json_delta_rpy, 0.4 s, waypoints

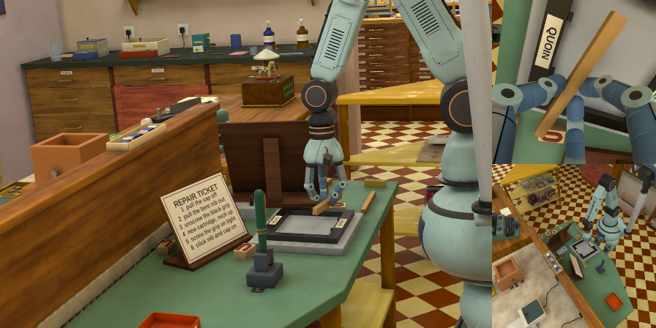R 304 43 86, -2 5 -100, 99 -15 -2, 13, tips 0 -17 147, 11 8 145, -11 8 145. Base. Camera -140 1678 650, 35 -90 -26, -94 -34 -8

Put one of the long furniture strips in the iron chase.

{"arm": {"position": {"x": 1.8, "y": 21.5, "z": -17.2}, "rotation": {"roll": 1.8, "pitch": 0.6, "yaw": 9.6}, "grip": 0.00, "thumb": {"thumb_x": 0.0, "thumb_y": 5.1, "thumb_z": -2.7}, "index": {"index_x": -1.8, "index_y": -2.8, "index_z": -1.2}, "middle": {"middle_x": 1.8, "middle_y": -2.8, "middle_z": -1.1}}}
